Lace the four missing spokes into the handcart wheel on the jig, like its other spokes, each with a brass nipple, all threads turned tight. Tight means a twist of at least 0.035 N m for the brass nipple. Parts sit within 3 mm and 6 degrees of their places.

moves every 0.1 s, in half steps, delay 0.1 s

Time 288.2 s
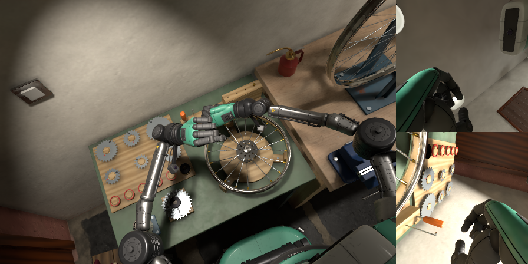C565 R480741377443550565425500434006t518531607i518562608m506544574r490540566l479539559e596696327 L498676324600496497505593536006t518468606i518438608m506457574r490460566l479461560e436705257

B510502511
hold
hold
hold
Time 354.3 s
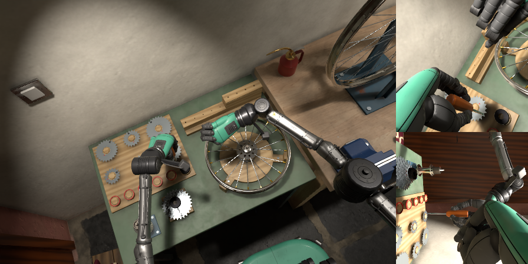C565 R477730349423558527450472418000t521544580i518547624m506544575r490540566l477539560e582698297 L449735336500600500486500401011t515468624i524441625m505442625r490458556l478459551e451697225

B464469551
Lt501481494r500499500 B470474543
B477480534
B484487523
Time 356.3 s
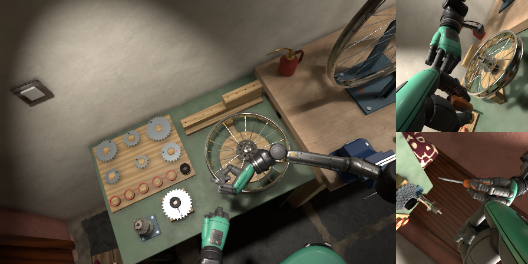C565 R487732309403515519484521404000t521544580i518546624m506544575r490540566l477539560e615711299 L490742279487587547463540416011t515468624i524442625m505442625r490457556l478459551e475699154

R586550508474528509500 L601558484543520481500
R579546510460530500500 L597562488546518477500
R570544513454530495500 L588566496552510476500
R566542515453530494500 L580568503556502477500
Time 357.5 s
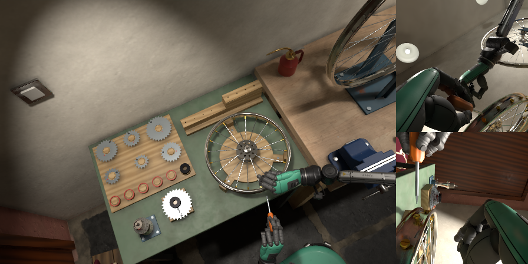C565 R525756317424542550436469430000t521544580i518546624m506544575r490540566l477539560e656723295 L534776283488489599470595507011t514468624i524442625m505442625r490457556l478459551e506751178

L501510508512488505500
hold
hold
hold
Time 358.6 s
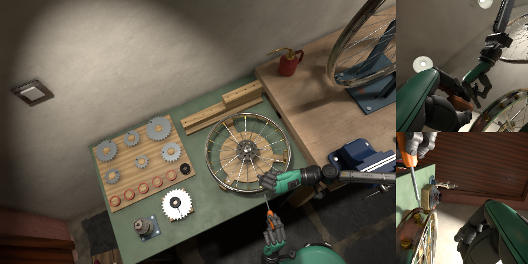C565 R525756317424542550436469429000t521544580i518546624m506544575r490540566l477539560e656723295 L534778285479478595465593514011t514468624i524442625m505442625r490457556l478459551e515754185

L498500499
hold
hold
hold
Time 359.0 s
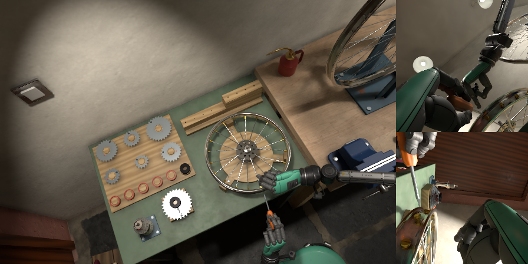C565 R524756317424542550436469429000t521544580i518546624m506544575r490540566l477539560e656723295 L534778285479478595465593514011t514468624i524442625m505442625r490457556l478459551e515754185

Le511506494
L500498500e520512486
Le524514484
Le523512486
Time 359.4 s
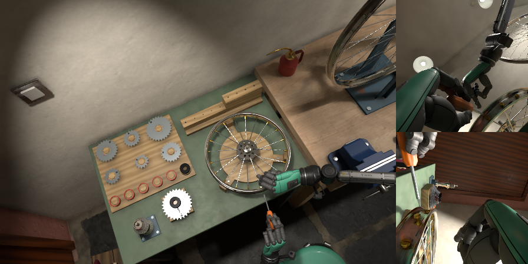C565 R524756317424542550436469429000t521544580i518546624m506544575r490540566l477539560e656723295 L534778285479478595465593514011t514468624i524442625m505442625r490457556l478459551e517755183

hold
hold
hold
L497506503493492536500
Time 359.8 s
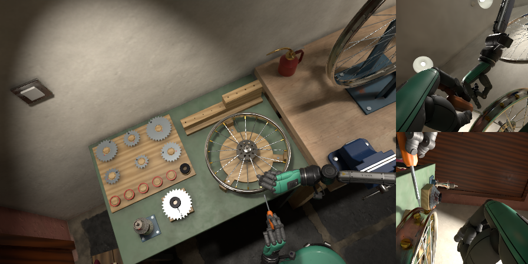C565 R524756317424542550436469429000t521544580i518546624m506544575r490540566l477539560e656723295 L534778285479478595465593514011t514468624i524442625m505442625r490457556l478459551e520757181

L493510505484484571500
L496506505478478584500
L503500503476474583500
L504496501477476585500
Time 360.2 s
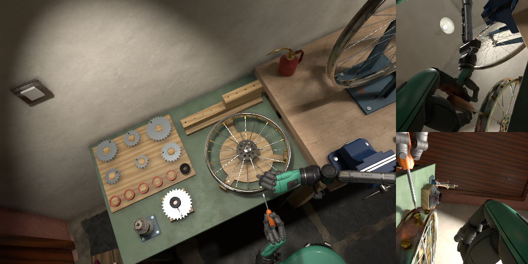C565 R524756317424542550436469429000t521544580i518546624m506544575r490540566l477539560e656723295 L533780286478479595425566497011t514468624i524442625m505442625r490457556l478459551e512754175

L503496503477478585500
L500496503477480585500
L499498502475482584500
L499496502475484584500
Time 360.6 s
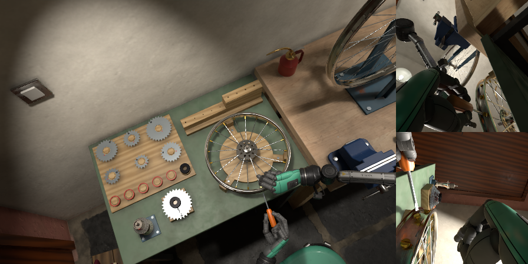C565 R524756317424542550436469429000t521544580i518546624m506544575r490540566l477539560e656723295 L534779287474480595403506475011t514468624i524442625m505442625r490457556l478459551e505749163

L499496502478486578500
L497498500485490548500
L500500500494496516500
hold
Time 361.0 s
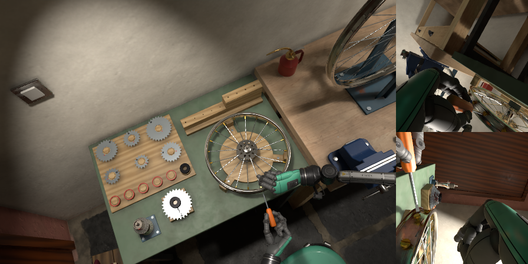C565 R524756317424542550436469429000t521544580i518546624m506544575r490540566l477539560e656723295 L533779287475481595414460469011t514468624i524442625m505442625r490457556l478459551e506748157

L500500500
hold
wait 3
L499500504499500502500
L498502506
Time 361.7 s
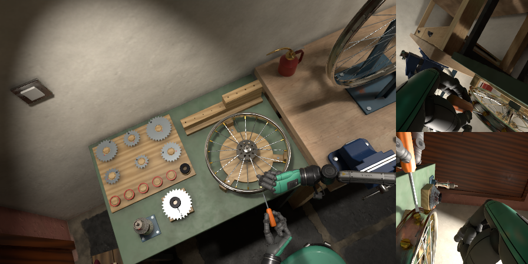C565 R524756317424542550436469429000t521544580i518546624m506544575r490540566l477539560e656723295 L533779287475481595414460469011t514468624i524442625m505442625r490457556l478459551e506748156

L498500506
L499498504
L499498504
L499498504
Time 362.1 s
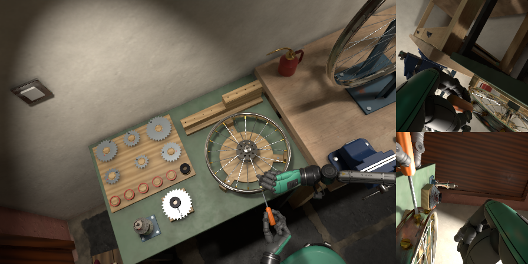C565 R524756317424542550436469429000t521544580i518546624m506544575r490540566l477539560e656723295 L533779288475482595414459469011t514468624i524442625m505442625r490457556l478459551e505748158

L499498504499500502500
L500498503499500504500
L500498503498498511500
L499498502494496519500
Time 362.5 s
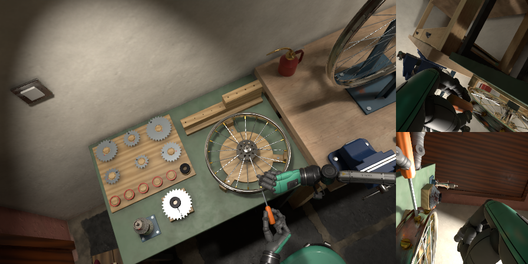C565 R524756317424542550436469429000t521544580i518546624m506544575r490540566l477539560e656723295 L533779289475482595414458470011t514468624i524442625m505442625r490457556l478459551e505748158

L500498500493496523500
L501498498492496525500
L502498501495494522500
L502498501497496516500
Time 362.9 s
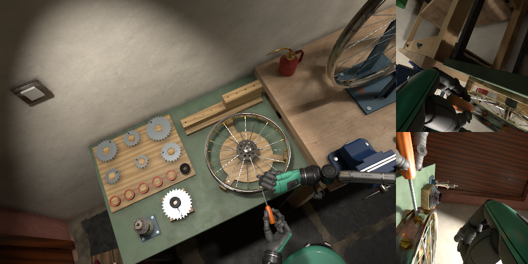C565 R524756317424542550436469429000t521544580i518546624m506544575r490540566l477539560e656723295 L533778289475482595424443470011t514468624i524442625m505442625r490457556l478459551e507749158

L500500500500500497500
L500500500504504480500t503480492i497512495m501509496
L500500500507506474500
L497500500507504480500
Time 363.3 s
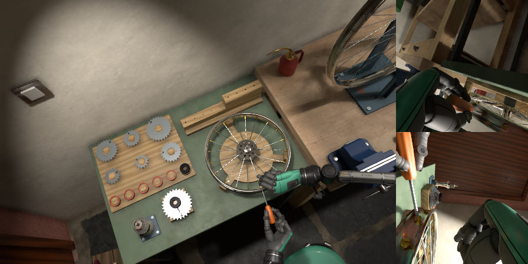C565 R524756317424542550436469429000t521544580i518546624m506544575r490540566l477539560e656723295 L533778289475482595423444469011t515468624i524442625m506442625r490457556l478459551e507749158

L497500500500500500500t503479493m499508497
L502498501494496519500
L502498501493496526500
L500498500495496522500
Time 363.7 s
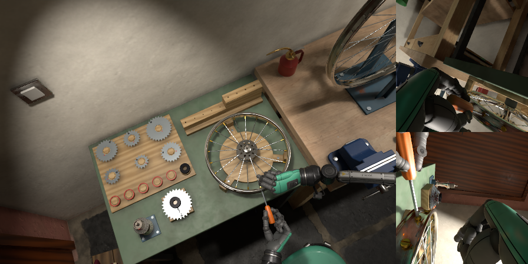C565 R524756317424542550436469429000t521544580i518546624m506544575r490540566l477539560e656723295 L532778289475482595421447469012t515468624i523442625m507442625r490457556l478459551e507749158

L500498500497496513500
hold
hold
hold
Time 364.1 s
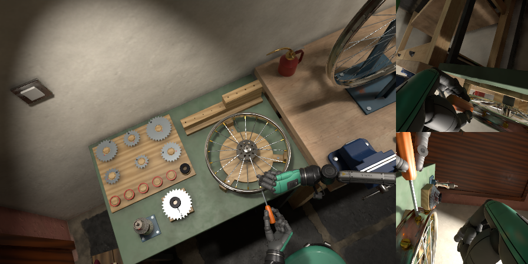C565 R524756317424542550436469429000t521544580i518546624m506544575r490540566l477539560e656723295 L533778289475482595429436469011t515468624i523441625m506442625r490457556l478459551e509750157

L500498500494496519500e515510497
L502498501488492542500
L502498501481488565500
L502498501476484583500e566530512
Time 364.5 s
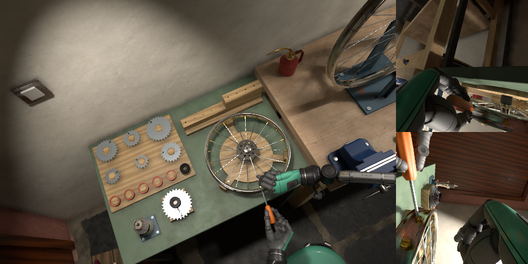C565 R524756317424542550436469429000t521544580i518546624m506544575r490540566l477539560e656723295 L533778290475482595441425470011t515468624i523441625m506442625r490457556l478459551e512752157

L500498500476480590500t502480493i499512496m500509496
L500498500476478593500
L503500500474480594500
L503500500476480590500
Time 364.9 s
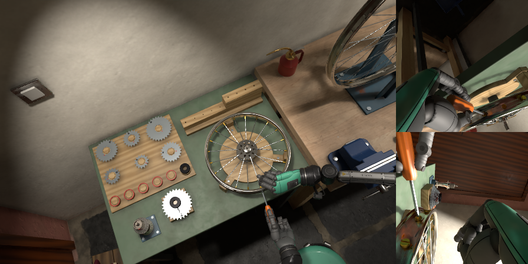C565 R524756317424542550436469429000t521544580i518546624m506544575r490540566l477539560e656723295 L533778289474482595503402483011t515468624i524442625m507442625r490457556l478459551e526758161

L502498501480482572500
L503498500487488552500
L504500495
L503502490500500500500
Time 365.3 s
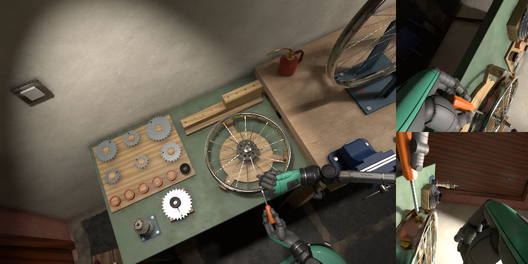C565 R524756317424542550436469429000t521544580i518546624m506544575r490540566l477539560e656723295 L533778290472482594552414499011t516468624i524442625m507442625r490457556l478459551e533761169

L503502487502502489500
L503502490503502487500
L502502494506504481500
L500502497510508467500
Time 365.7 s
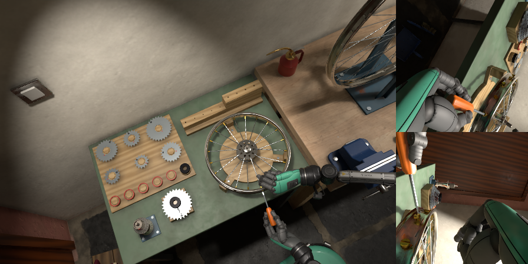C565 R524756317424542550436469429000t521544580i518546624m506544575r490540566l477539560e656723295 L533778288472482594553415499011t516468624i524442625m507442625r490457556l478459551e533760167

L498500499517514438500
L498500499525518413500
L498500499528520403500
L498498499528522400500
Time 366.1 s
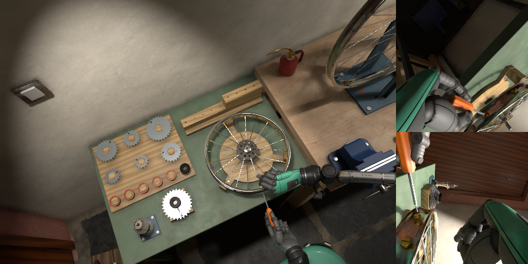C565 R524756317424542550436469429000t521544580i518546624m506544575r490540566l477539560e656723295 L534779287473482595510402485011t516468624i524442625m507442625r490457556l478459551e527758160

L500498500528524400500
L499500502528522400500
L497500500528522400500
L497500500529522399500
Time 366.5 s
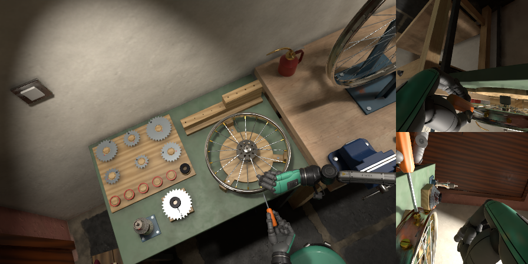C565 R524756317424542550436469429000t521544580i518546624m506544575r490540566l477539560e656723295 L534779287474482595447421471011t516468624i524442625m507442625r490457556l478459551e513752155

L494502500529522399500
L494502500528522400500
L497502500528522400500e498510554
L500500500528522400500
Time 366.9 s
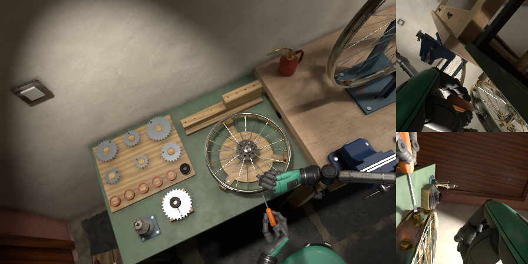C565 R524756317424542550436469429000t521544580i518546624m506544575r490540566l477539560e656723295 L533779287475481595403497474011t516468624i524442625m507442625r490457556l478459551e504748161

L497500500528524403500
L494502500530528404500
L497502500529528401500
L500500500526526406500
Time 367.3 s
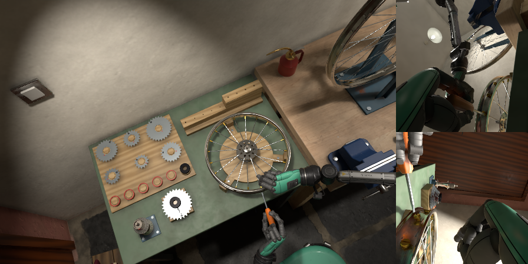C565 R524756317424542550436469429000t521544580i518546624m506544575r490540566l477539560e656723295 L533780287478480595420560494011t516468624i524442625m507442625r490457556l478459551e511754175

L500498503516516435500
L502498504509506468500
L500498503503502487500
hold
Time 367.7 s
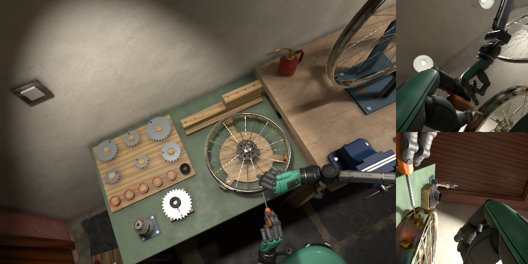C565 R524756317424542550436469429000t521544580i518546624m506544575r490540566l477539560e656723295 L532780287481476595467593516011t516468624i524442625m507442625r490457556l478459551e522757185

hold
hold
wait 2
L501498498503500497500
L503498497504498495500
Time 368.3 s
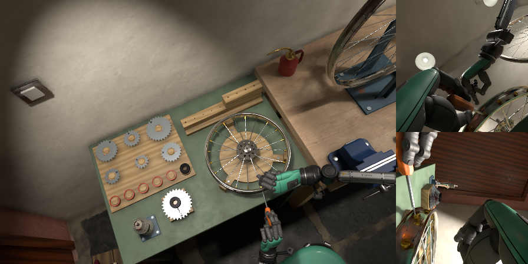C565 R524756317424542550436469429000t521544580i518546624m506544575r490540566l477539560e656723295 L532779288481477595469594517011t516468624i524442625m507442625r490457556l478459551e522757186

L501498498
L500498503
L499498504
L498498506
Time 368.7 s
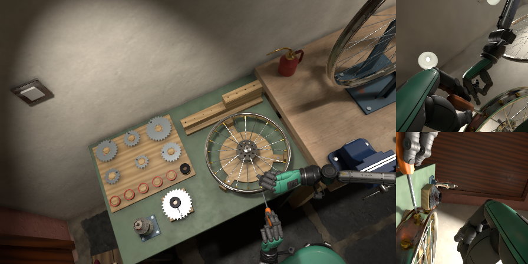C565 R524756317424542550436469429000t521544580i518546624m506544575r490540566l477539560e656723295 L533779287479475595471594518011t516468624i524442625m507442625r490457556l478459551e524758186

hold
L499498504499500504500
L500498503497498513500
L499498502494496519500
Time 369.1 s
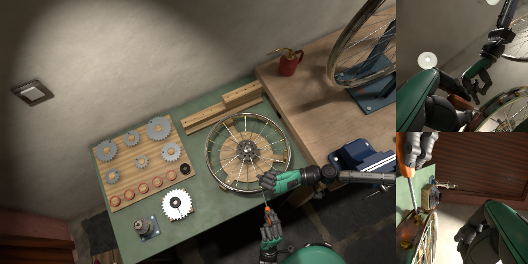C565 R524756317424542550436469429000t521544580i518546624m506544575r490540566l477539560e656723295 L532779289479475595470594518011t516468624i524442625m507442625r490457556l478459551e523757187

L498500499495494522500e477492490
L501500498495494525500
L500498500496496523500
L500498500497498516500
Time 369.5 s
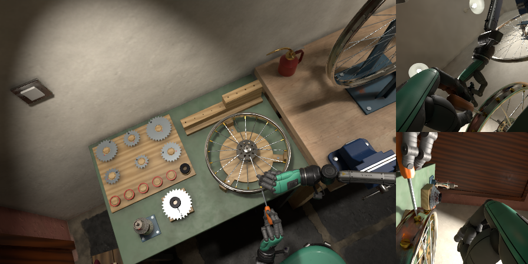C565 R524756317424542550436469429000t521544580i518546624m506544575r490540566l477539560e656723295 L532779289480476595457589513011t516468624i524442625m507442625r490457556l478459551e519756185

L500498500501502498500
L500500500504504480500
L500500503507506474500
L502498501504504480500
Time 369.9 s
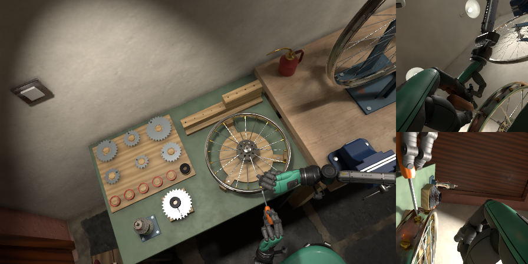C565 R524756317424542550436469429000t521544580i518546624m506544575r490540566l477539560e656723295 L532779289480476595455588513011t516468624i524442625m507442625r490457556l478459551e519756185

L499498502500500500500
L499500502494496519500
L499498502495494525500
L499498502496494523500
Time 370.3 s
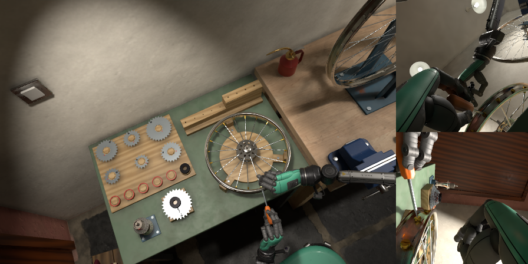C565 R524756317424542550436469429000t521544580i518546624m506544575r490540566l477539560e656723295 L532779289480476595456589513011t516468624i524442625m507442625r490457556l478459551e519756185

hold
L500498500499500504500
hold
hold
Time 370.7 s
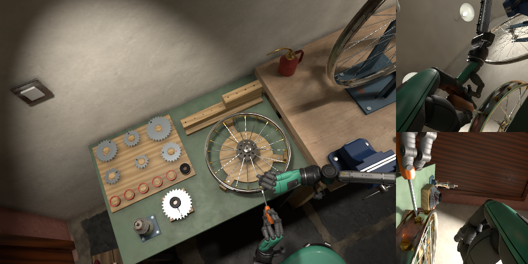C565 R524756317424542550436469429000t521544580i518546624m506544575r490540566l477539560e656723295 L532779289480476595447584511011t516468624i524442625m507442625r490457556l478459551e517755184

L503500500501500490500
L506498500503498481500
L504498498504500480500
L503500497504502483500
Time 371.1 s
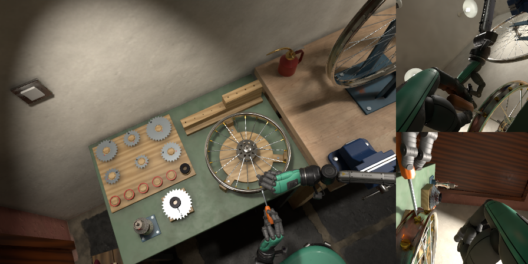C565 R524756317424542550436469429000t521544580i518546624m506544575r490540566l477539560e656723295 L532779289479476595452587511011t516468624i524442625m507442625r490457556l478459551e519756184

L501502498502502489500
L501500498
hold
hold
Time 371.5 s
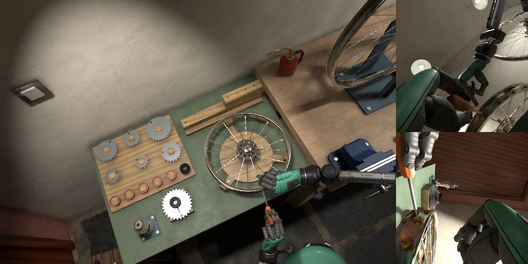C565 R524756317424542550436469429000t521544580i518546624m506544575r490540566l477539560e656723295 L533779289478477595461591513011t516468624i524442625m507442625r490457556l478459551e521757185

L500498500
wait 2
L499500502500500503500t503480493i497512495m499510495
L499498502500498503500
L500498503499498502500
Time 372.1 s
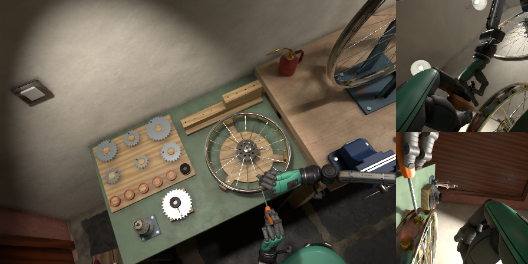C565 R524756317424542550436469429000t521544580i518546624m506544575r490540566l477539560e656723295 L533779289478476595459590513011t516468624i524442625m507442625r490457556l478459551e521757185

hold
L499498502501502498500
hold
L499498502499500504500
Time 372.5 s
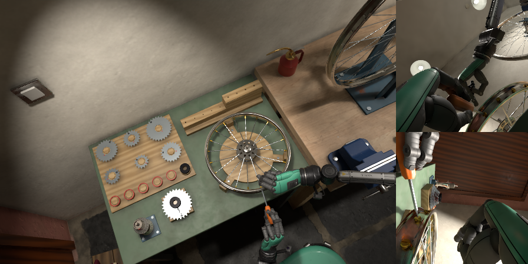C565 R524756317424542550436469429000t521544580i518546624m506544575r490540566l477539560e656723295 L532778289477477595459590513011t516468624i524442625m507442625r490457556l478459551e521757185

L499500502496498507500
L500500503500500500500
L500498503502502491500
L500498503500498500500
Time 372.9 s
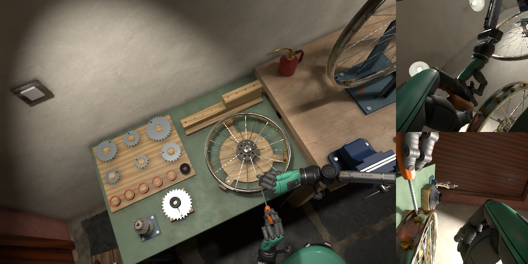C565 R524756317424542550436470429000t521544580i518546624m506544575r490540566l477539560e656723295 L532778289478477595459590513011t516468624i524442625m507442625r490457556l478459551e521757185

L499498504497496516500
L499498504495496525500
L497498503495496522500
L497498503497496513500
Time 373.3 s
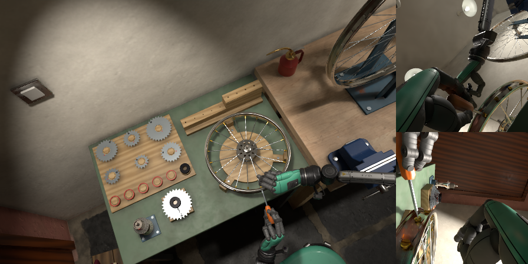C565 R524756317424542550436469429000t521544580i518546624m506544575r490540566l477539560e656723295 L533778289478476595451586510011t516468624i524442625m507442625r490457556l478459551e519756183

hold
Lt501480494i498511496m499509496
hold
hold
